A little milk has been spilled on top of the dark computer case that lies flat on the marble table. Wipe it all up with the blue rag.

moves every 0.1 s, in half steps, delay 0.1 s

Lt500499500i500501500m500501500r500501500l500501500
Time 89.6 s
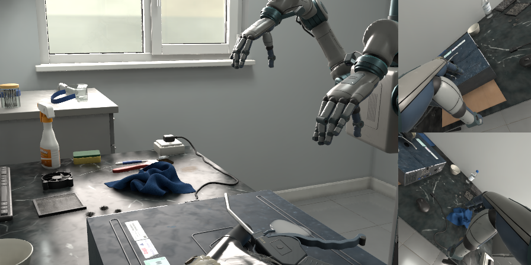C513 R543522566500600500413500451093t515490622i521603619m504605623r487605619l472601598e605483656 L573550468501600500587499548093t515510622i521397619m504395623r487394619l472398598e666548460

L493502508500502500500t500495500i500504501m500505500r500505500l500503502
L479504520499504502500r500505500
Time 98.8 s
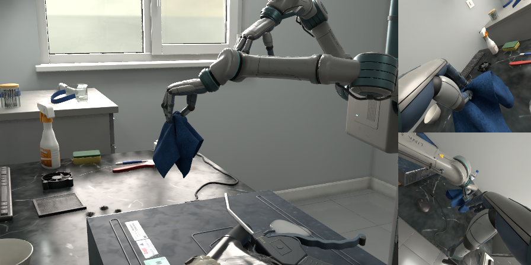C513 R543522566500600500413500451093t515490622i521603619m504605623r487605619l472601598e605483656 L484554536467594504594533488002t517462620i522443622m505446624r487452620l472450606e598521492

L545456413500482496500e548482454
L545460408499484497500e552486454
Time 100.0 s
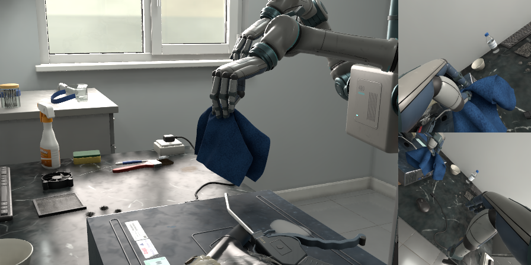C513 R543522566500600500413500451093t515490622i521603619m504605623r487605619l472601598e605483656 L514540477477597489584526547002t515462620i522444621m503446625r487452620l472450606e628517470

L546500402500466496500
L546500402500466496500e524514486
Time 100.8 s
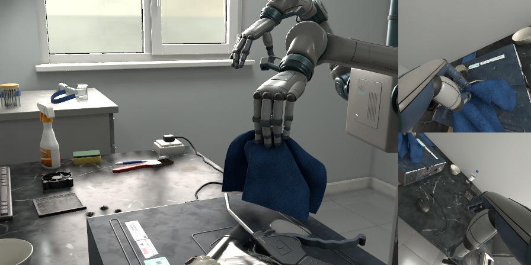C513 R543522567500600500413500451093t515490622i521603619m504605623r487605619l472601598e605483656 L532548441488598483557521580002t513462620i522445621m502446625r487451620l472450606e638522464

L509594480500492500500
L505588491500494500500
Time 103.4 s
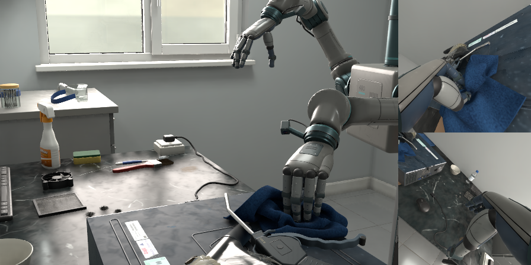C513 R544521566500600500413500451093t515490622i521603619m504605623r487605619l472601598e605483656 L543577430488598482552522583002t513462621i522445621m503445625r487451620l472450606e650536460

L443510518
L458510480e460488509
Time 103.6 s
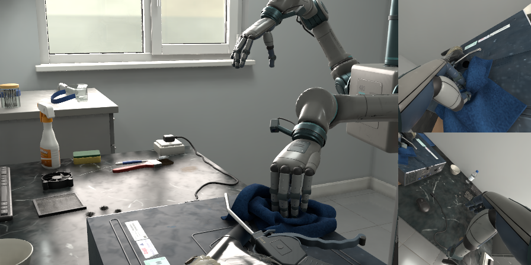C513 R544521567500600500413500451093t515490622i521603619m504605623r487605619l472601598e605483656 L538577434488598482552522583002t513462621i522445621m504445625r487451620l472450606e645533461

L481510449e482502503
L509510433e506510497
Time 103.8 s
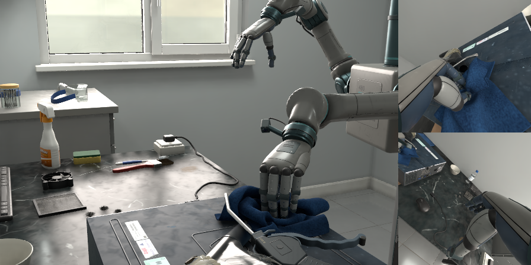C513 R543521567500600500413500451093t515490622i521603619m504605623r487605619l472601598e605483656 L534577433489598482552521583002t513462621i522445621m504445625r487451620l472450606e640531462

L531510432e526518492
L549508448
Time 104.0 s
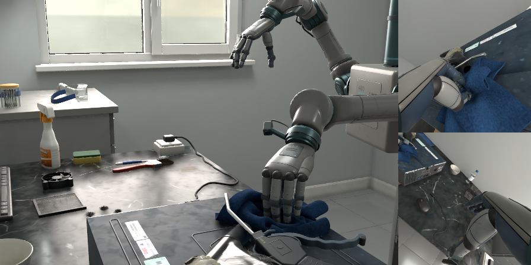C513 R543522567500600499413500451093t515490622i521603619m504605623r487605619l472601598e605483656 L535577426489598482552521583002t513462621i522445621m504445625r487451620l472450606e640532461

L557508473
L549508511
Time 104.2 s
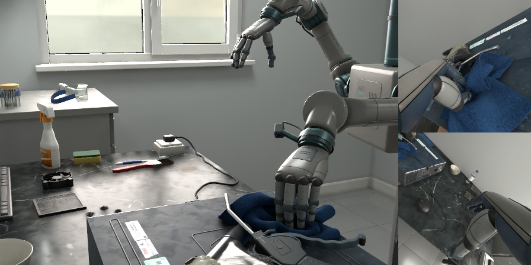C513 R543522567500600500413500451093t515490622i521603619m504605623r487605619l472601598e605483656 L540577421488598482552521583002t513462621i522445621m504445625r487451620l472450606e645534460

L530508543
L504508560
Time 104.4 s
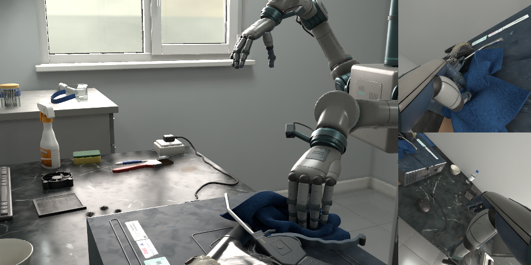C513 R543521566500600500413500451093t515490622i521603619m504605623r487605619l472601598e605483656 L545577424488598482552521583002t513462621i522445621m504445625r487451620l472450606e650537459

L479508564
L455508553
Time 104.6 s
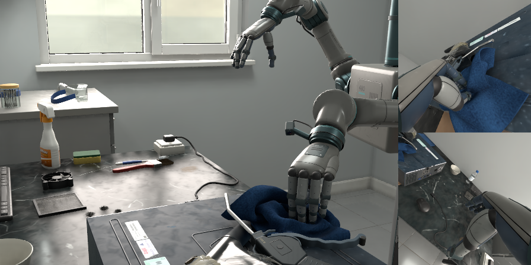C513 R543521566500600500413500451093t515490622i521603619m504605623r487605619l472601598e605483656 L544577430488598482552522583002t513462621i522445621m504445625r487451620l472450606e652538459

L442508535
L447510499
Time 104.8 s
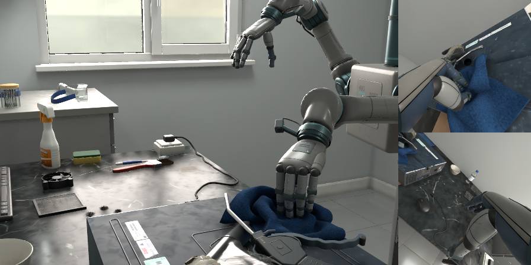C513 R544521567500600500413500451093t515490622i521603619m504605623r487605619l472601598e605483656 L539577435489598482552522583002t513462621i522445621m504445625r487451620l472450606e647535460

L460510465
L488508442
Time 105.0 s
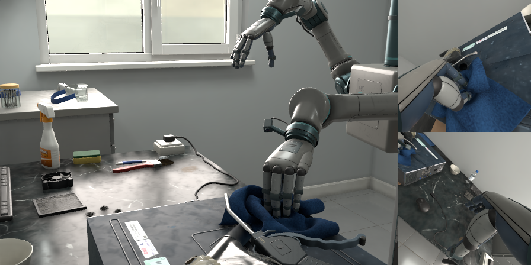C513 R543521567500600500413500451093t515490622i521603619m504605623r487605619l472601598e605483656 L534577434489598482552521583002t513462621i522445621m504446625r487451620l472450606e642532461

L514508434
L538508436t508460474
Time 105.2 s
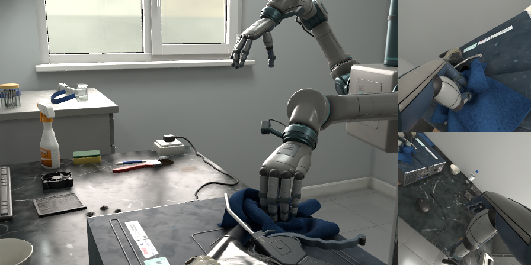C513 R543521567500600500413500451093t515490622i521603619m504605623r487605619l472601598e605483656 L533577430489598482552521583002t514462621i522445621m504446625r487451620l472450606e640531462

L551508449
L555508486
